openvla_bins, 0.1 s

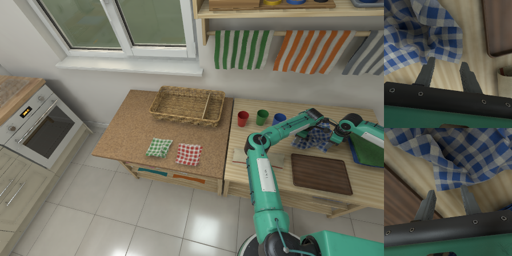R 804 92 1043, 11 58 81, 65 -66 39, 45. L 648 63 1082, 12 58 81, -65 66 -38, 46. Base. Camera 1038, -11 -58 -80

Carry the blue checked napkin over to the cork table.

129 129 130 128 128 128 105 128 129 129 128 128 128 106 128 128 128
